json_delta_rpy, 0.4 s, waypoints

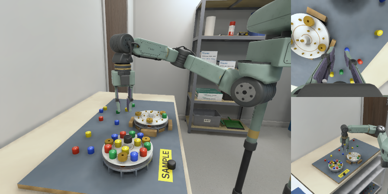R 708 22 96, -1 0 -100, 90 43 -1, 28. Base. Camera 542 596 315, 13 -95 -28, -99 -14 2

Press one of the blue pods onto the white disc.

{"arm": {"position": {"x": 31.9, "y": 1.9, "z": -32.8}, "rotation": {"roll": -0.3, "pitch": -0.7, "yaw": 4.6}}, "base": {"forward": 0.0, "left": 0.1, "turn_left": 0.0}}
